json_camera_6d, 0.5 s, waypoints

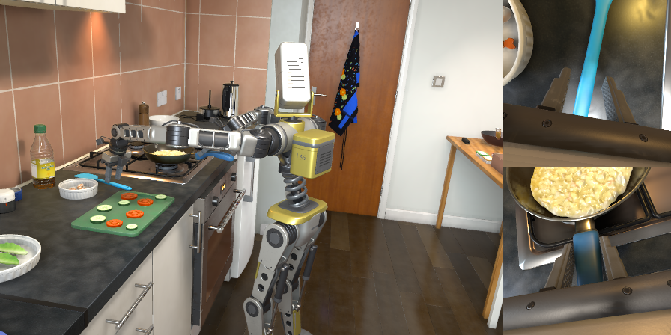R -221 -66 1979, -74 58 36, 24 -27 93, 33. L -561 43 1779, -28 87 40, 51 -22 83, 42. Base. Camera 618, 6 -96 -29
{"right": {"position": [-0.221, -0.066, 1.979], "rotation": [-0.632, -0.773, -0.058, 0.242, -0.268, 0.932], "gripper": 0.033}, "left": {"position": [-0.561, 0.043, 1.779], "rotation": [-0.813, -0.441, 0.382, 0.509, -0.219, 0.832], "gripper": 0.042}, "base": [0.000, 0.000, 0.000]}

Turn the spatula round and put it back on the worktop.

{"right": {"position": [-0.222, -0.066, 1.978], "rotation": [-0.633, -0.772, -0.064, 0.234, -0.269, 0.934], "gripper": 0.000}, "left": {"position": [-0.548, 0.044, 1.772], "rotation": [-0.857, -0.202, 0.475, 0.512, -0.218, 0.831], "gripper": 0.042}, "base": [0.000, 0.000, 0.000]}
